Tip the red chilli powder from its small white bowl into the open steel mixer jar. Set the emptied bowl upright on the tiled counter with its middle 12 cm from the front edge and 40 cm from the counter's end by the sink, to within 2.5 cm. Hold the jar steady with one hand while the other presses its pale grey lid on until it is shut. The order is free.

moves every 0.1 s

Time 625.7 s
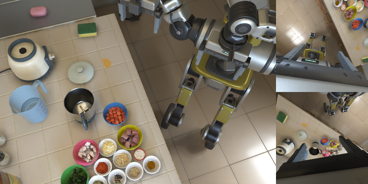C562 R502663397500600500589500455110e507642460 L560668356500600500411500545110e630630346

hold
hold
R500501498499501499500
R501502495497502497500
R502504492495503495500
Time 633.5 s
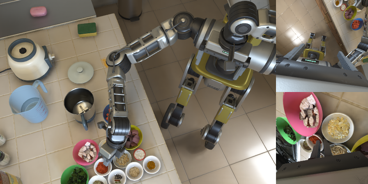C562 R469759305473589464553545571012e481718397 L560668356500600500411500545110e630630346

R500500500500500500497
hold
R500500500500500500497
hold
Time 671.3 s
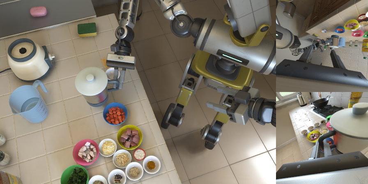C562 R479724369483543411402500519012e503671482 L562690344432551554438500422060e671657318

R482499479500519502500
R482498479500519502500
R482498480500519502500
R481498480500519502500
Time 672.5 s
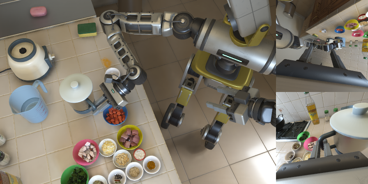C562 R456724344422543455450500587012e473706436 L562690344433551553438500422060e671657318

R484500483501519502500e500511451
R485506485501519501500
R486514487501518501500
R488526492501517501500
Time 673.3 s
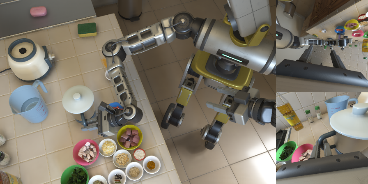C562 R445741336410543495494500600012e477717409 L562690344433551554438500422060e671657318

R500510500
hold
R500503501
hold
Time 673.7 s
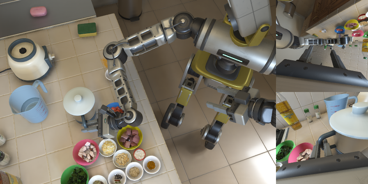C562 R445743336409542496495498600012e477718408 L562690344432551554438500422060e671657318

hold
hold
R499504501500500499528
hold
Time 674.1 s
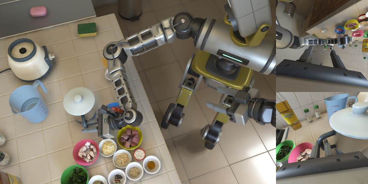C562 R445743336409542497496498600030e477718408 L562690344433551554438500422060e671657318

hold
hold
R505499500
R513497501
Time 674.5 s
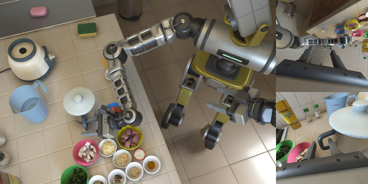C562 R446744336409542497495498600040e477719408 L562690344433551554438500422060e671657318

R524493501
R533487501
R533483499e499483486
R524482499e494458485
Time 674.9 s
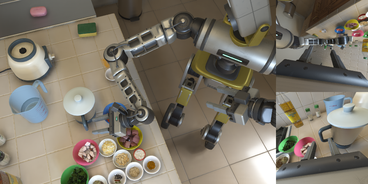C562 R458739336410542496495499600040e478716404 L562690344433551554438500422060e671657318

R516482501e494447487
R513482503e498450489
R514481502500500499500e502457490 Le500500500
R516478501e505458490
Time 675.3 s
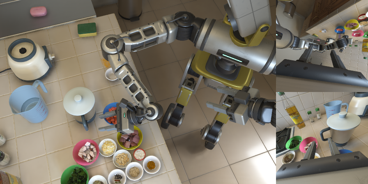C562 R464731337409542496495499600040e476696399 L562690344433551554438500422060e671657318

R517477501e507460491
R513483500e508471491
R507491500e505486495
R502497500e502495498
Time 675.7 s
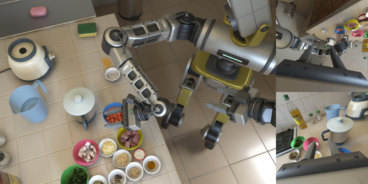C562 R470724337410542496495499600040e479684396 L562690344433551554438500422060e671657318

hold
hold
R500500500
hold
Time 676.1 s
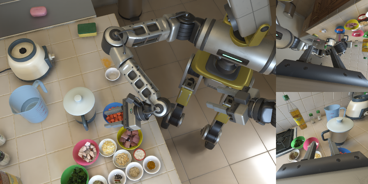C562 R470724337410543496495499600040e479683396 L562690344433551554438500422060e671657318

hold
hold
hold
hold
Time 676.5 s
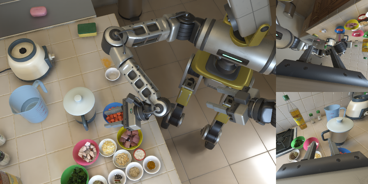C562 R470724337410543496495499600040e479683396 L562690344433551554438500422060e671657318

done
